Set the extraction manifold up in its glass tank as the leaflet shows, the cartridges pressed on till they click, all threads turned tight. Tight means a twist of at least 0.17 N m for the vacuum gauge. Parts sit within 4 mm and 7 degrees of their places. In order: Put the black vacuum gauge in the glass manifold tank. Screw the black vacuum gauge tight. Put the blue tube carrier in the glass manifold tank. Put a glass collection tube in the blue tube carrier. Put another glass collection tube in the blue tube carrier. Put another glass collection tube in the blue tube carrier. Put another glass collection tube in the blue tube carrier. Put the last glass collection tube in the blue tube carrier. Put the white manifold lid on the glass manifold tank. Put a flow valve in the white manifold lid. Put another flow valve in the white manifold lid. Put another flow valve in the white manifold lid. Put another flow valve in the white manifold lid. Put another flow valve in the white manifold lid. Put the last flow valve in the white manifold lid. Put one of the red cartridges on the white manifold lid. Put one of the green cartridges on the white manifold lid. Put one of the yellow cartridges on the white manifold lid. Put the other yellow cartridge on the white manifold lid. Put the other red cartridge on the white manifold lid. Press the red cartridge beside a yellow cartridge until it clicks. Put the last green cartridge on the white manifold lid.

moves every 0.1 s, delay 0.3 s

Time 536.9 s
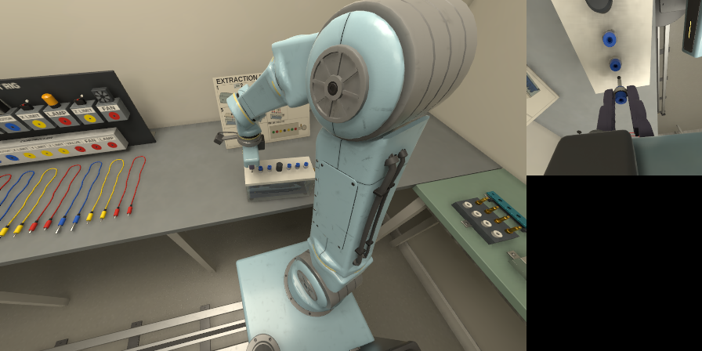C552 R490614354500600500512500401017e526518294 E485552

R500510500
R500511500
R500510500
R500508500
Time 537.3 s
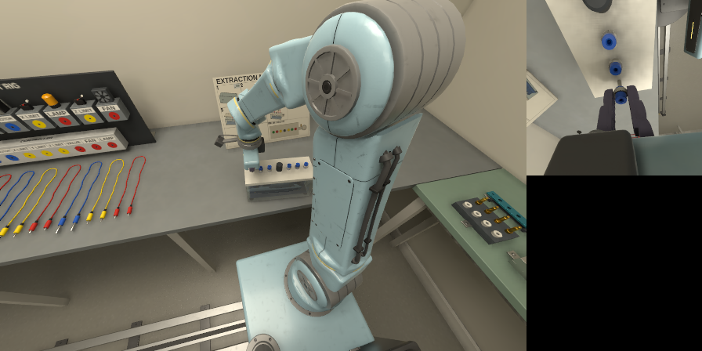C552 R490617354500600500511500401017e525518295 E485552

R500505500
R500503500500500501500
hold
hold
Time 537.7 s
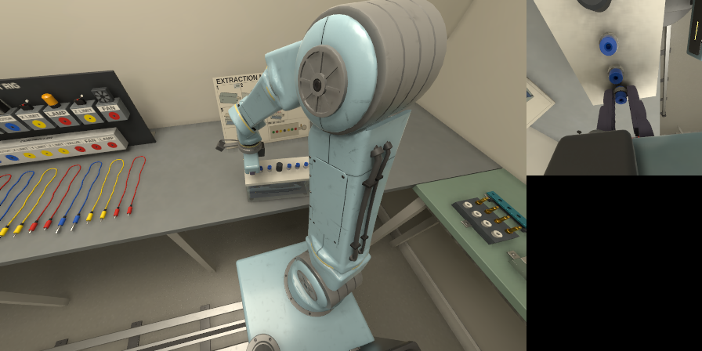C552 R490621354500600500512500401017e524519298 E485552

hold
R500500500500500500510
R500500500500500500509
hold
hold
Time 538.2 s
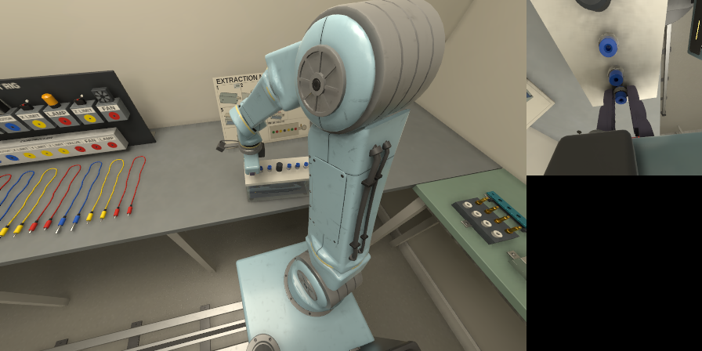C552 R490622354499600500512500401017e524519298 E485552

R500495500
R500485501
R502474503
R506465504
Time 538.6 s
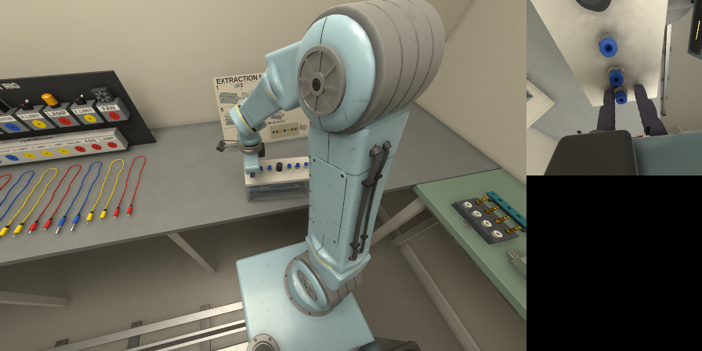C552 R490622354499600500512500401026e524519298 E485552

R515469507500499500503
R526483512
R535496518500499499500
R540504521
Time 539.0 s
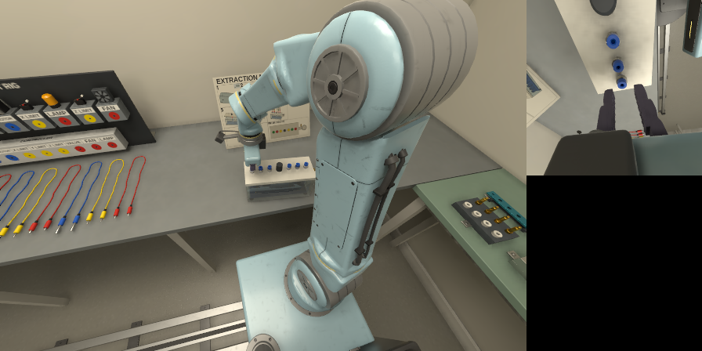C552 R491611355499600500512500401026e527518293 E485552

R544507522500499500500
R545507522500498500500
R545507522500498500500
R546507523
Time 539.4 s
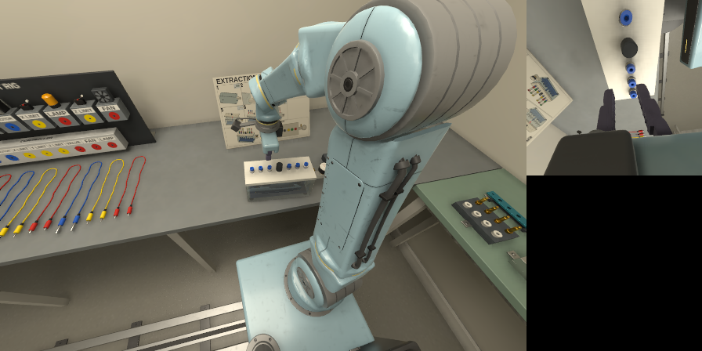C552 R506607362500600500513500401029e530517293 E485552

R546507523500499500500
R544507522
R545508523500499499500
R545508523500498499500
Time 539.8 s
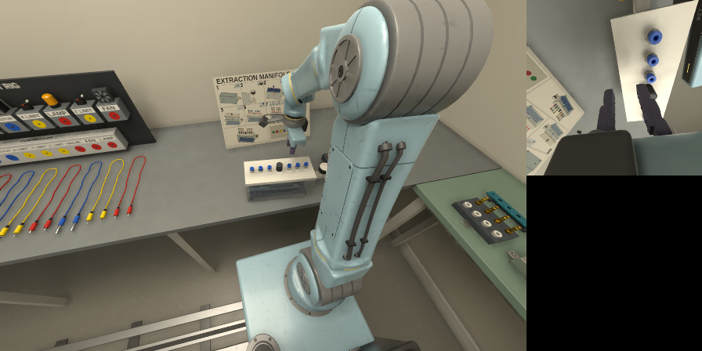C552 R526611372499600499516499401029e533519300 E485552

R545508522
R545511522501499500500
R543516522501499500500e519514528
R541521520500499500500e521516529
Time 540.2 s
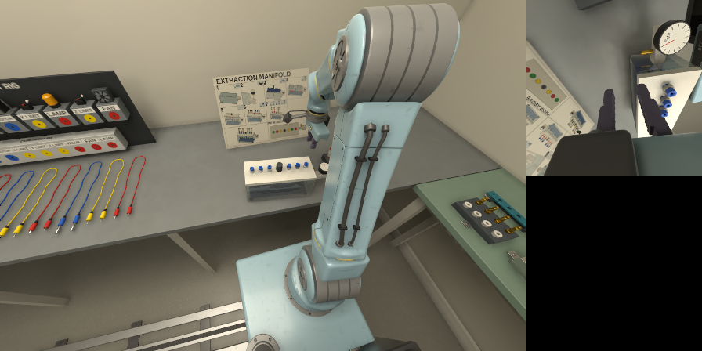C552 R545614382500600499518499402029e536522311 E485552

R534528517500499500500
R524534513
R513532507501499499500
R505526502
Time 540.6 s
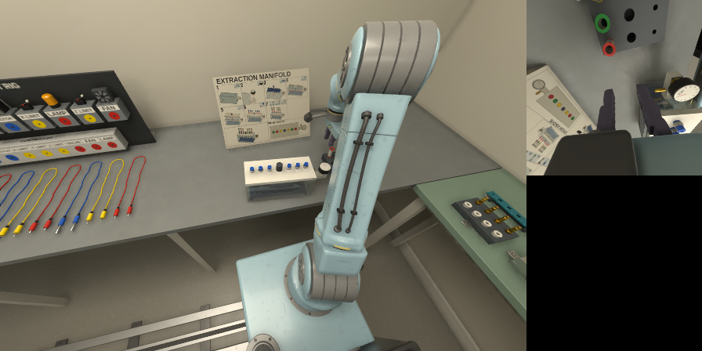C552 R565621392499600499520499402029e544528323 E485552

R500519500
R499513500
R499508500
hold
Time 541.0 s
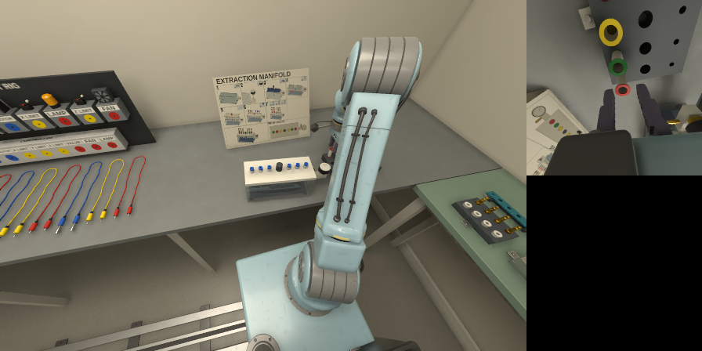C552 R572635395500600500521500402029e548535333 E485552

R500500500
hold
hold
R500500499
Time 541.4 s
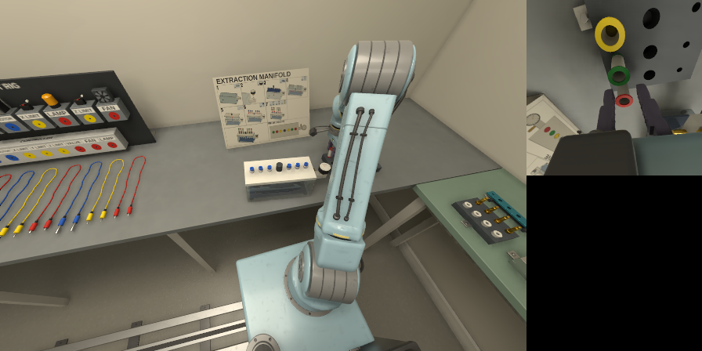C552 R572639395500600500521500402029e548536334 E485552

R500499498500500500471
hold
hold
hold
hold
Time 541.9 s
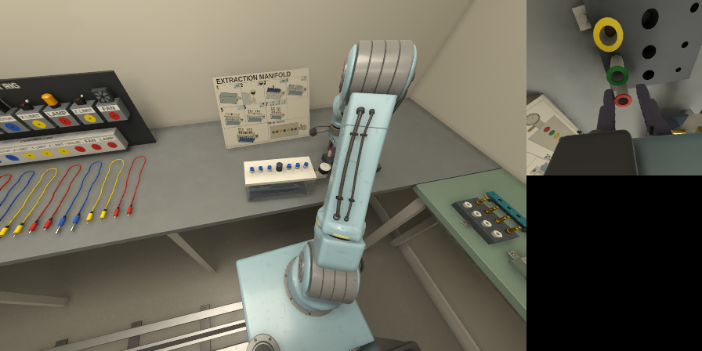C552 R572638395500600500521500402027e548536334 E485552

hold
R500499500
R500491500
R500479500
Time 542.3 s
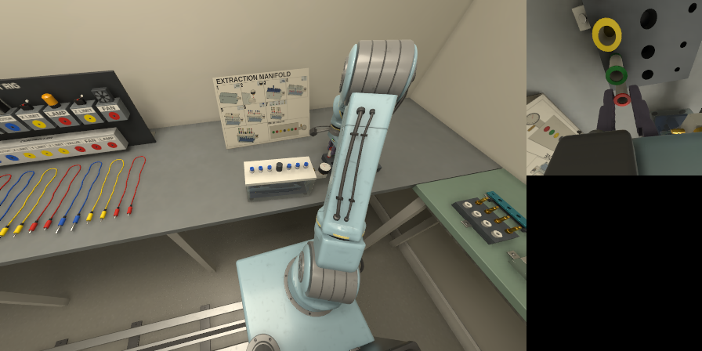C552 R572638395500600500521500402020e548536334 E485552

R498466498
R495458495
R486458486499501500500
R478465477499502500500
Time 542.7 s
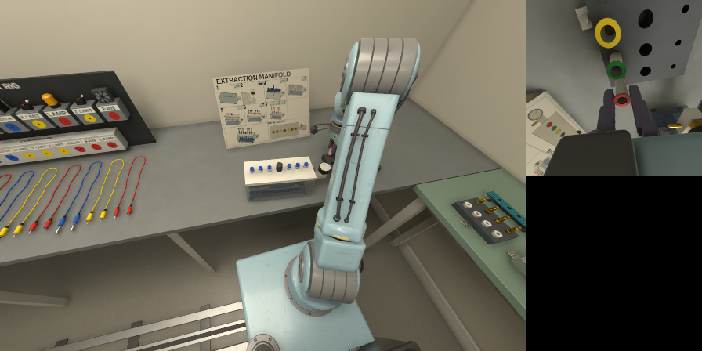C552 R572634395500600500521500402020e548534332 E485552

R471472471500503500500
R468478467
R466480466500502500500
R466480466499503500500
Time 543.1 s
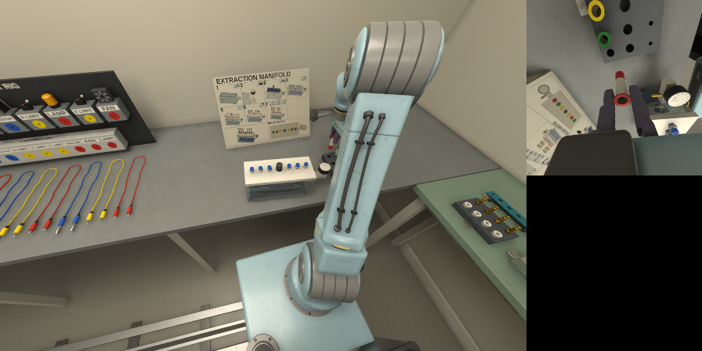C552 R566616389500600500519500402020e543526319 E485552

R467481467499503501500
R468482468500502501500
R471486471500502500500
R477492477
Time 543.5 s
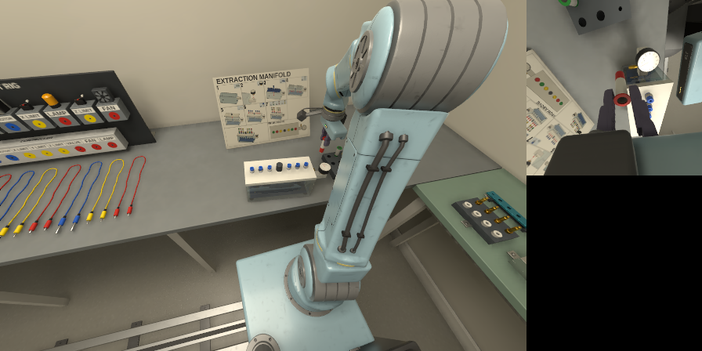C552 R551607374500600500515500401020e539519301 E485552

R486499487
R494504494
R498504498
R499502500500501500500
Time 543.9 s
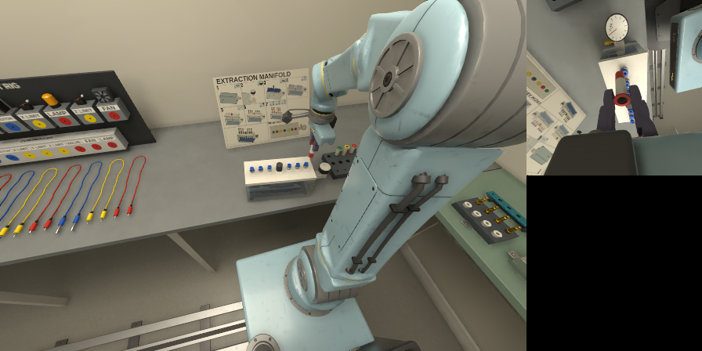C552 R539600362500600500512500401020e538516286 E485552

hold
hold
R500503500
R500506500
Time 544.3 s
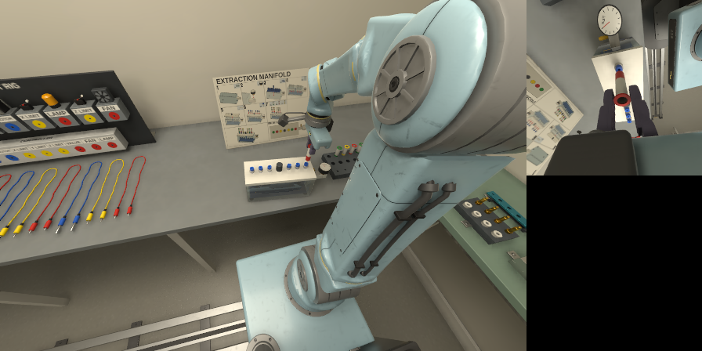C552 R537602360500600500512500401020e538516285 E485552

R500507500
R500506500
R500506500
R500508500
